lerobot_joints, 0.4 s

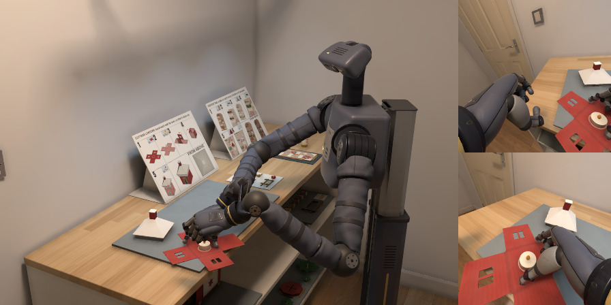R joints 60 -3 -86 78 16 -66 109, 555 206 29, 12 48 -87, 99 -16 5, 64, tips 15 -8 124, 15 99 126, 6 43 74, -10 40 66, -21 39 59. L joints 8 35 19 115 48 -72 22, 541 378 148, 34 -35 -87, -93 -24 -26, 18, tips 17 -24 106, 17 -70 107, 6 -43 74, -10 -40 66, -21 -39 60. Torso joints 722. Camera 403 1693 903, 3 -94 -35, -100 -3 0
{"right_j1.pos": 60.4, "right_j2.pos": -3.1, "right_j3.pos": -85.9, "right_j4.pos": 77.9, "right_j5.pos": 16.1, "right_j6.pos": -65.5, "right_j7.pos": 109.3, "right_grip.pos": 66, "right_thumb_x.pos": 15.3, "right_thumb_y.pos": -7.6, "right_thumb_z.pos": 124.3, "right_index_x.pos": 15.1, "right_index_y.pos": 99.2, "right_index_z.pos": 125.7, "right_middle_x.pos": 6.5, "right_middle_y.pos": 43.2, "right_middle_z.pos": 74.0, "right_ring_x.pos": -9.8, "right_ring_y.pos": 40.1, "right_ring_z.pos": 65.8, "right_little_x.pos": -21.2, "right_little_y.pos": 39.3, "right_little_z.pos": 59.3, "left_j1.pos": 7.9, "left_j2.pos": 35.3, "left_j3.pos": 19.2, "left_j4.pos": 114.9, "left_j5.pos": 47.7, "left_j6.pos": -72.1, "left_j7.pos": 21.6, "left_grip.pos": 18, "left_thumb_x.pos": 16.7, "left_thumb_y.pos": -24.2, "left_thumb_z.pos": 106.1, "left_index_x.pos": 16.9, "left_index_y.pos": -70.1, "left_index_z.pos": 107.5, "left_middle_x.pos": 6.2, "left_middle_y.pos": -43.5, "left_middle_z.pos": 74.1, "left_ring_x.pos": -10.1, "left_ring_y.pos": -40.1, "left_ring_z.pos": 66.1, "left_little_x.pos": -21.3, "left_little_y.pos": -39.2, "left_little_z.pos": 59.6, "t1.pos": 721.6}

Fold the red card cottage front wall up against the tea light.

{"right_j1.pos": 64.8, "right_j2.pos": 0.1, "right_j3.pos": -85.7, "right_j4.pos": 82.2, "right_j5.pos": 22.1, "right_j6.pos": -65.0, "right_j7.pos": 106.4, "right_grip.pos": 67, "right_thumb_x.pos": 15.3, "right_thumb_y.pos": -8.0, "right_thumb_z.pos": 123.9, "right_index_x.pos": 15.6, "right_index_y.pos": 102.2, "right_index_z.pos": 125.2, "right_middle_x.pos": 6.5, "right_middle_y.pos": 43.5, "right_middle_z.pos": 73.6, "right_ring_x.pos": -9.9, "right_ring_y.pos": 40.6, "right_ring_z.pos": 65.0, "right_little_x.pos": -21.0, "right_little_y.pos": 39.2, "right_little_z.pos": 59.3, "left_j1.pos": 7.9, "left_j2.pos": 35.2, "left_j3.pos": 19.2, "left_j4.pos": 114.9, "left_j5.pos": 47.6, "left_j6.pos": -72.0, "left_j7.pos": 21.6, "left_grip.pos": 19, "left_thumb_x.pos": 16.6, "left_thumb_y.pos": -23.8, "left_thumb_z.pos": 106.6, "left_index_x.pos": 16.9, "left_index_y.pos": -70.2, "left_index_z.pos": 107.4, "left_middle_x.pos": 6.1, "left_middle_y.pos": -43.8, "left_middle_z.pos": 74.2, "left_ring_x.pos": -9.7, "left_ring_y.pos": -40.2, "left_ring_z.pos": 66.1, "left_little_x.pos": -20.6, "left_little_y.pos": -39.3, "left_little_z.pos": 59.8, "t1.pos": 722.7}
